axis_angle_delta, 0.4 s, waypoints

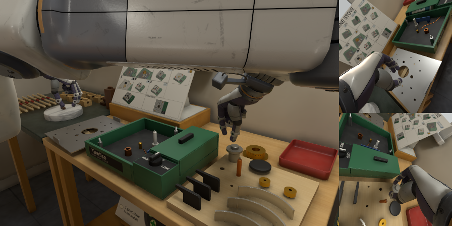R 464 -407 915, 1 0 -100, 72 69 1, 13, tips 15 27 125, 15 66 125, 6 44 74, -10 40 66, -22 39 60. L 485 185 932, 0 -1 -100, -63 78 -1, 24, tips 15 -27 124, 24 -66 125, 7 -67 125, -10 -40 66, -21 -39 59. Base. Camera -119 -509 1186, 85 40 -34, 41 -91 -3

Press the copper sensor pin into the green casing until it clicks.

right position: -0.7 -3.5 -2.8; rotation: -0.92 0.38 0.06 0.5; gripper: 1.2; thumb: 0.0 0.0 0.0; index: 0.0 0.0 0.0; middle: 0.0 0.0 0.0; ring: 0.0 0.0 0.0; little: 0.0 0.0 0.0
left position: 0.0 0.0 0.0; gripper: 2.4; thumb: 0.0 0.0 0.0; index: 0.0 0.0 0.1; middle: 0.0 0.0 0.0; ring: 0.0 0.0 0.0; little: 0.0 0.0 0.0
base: 0.0 0.0 0.0
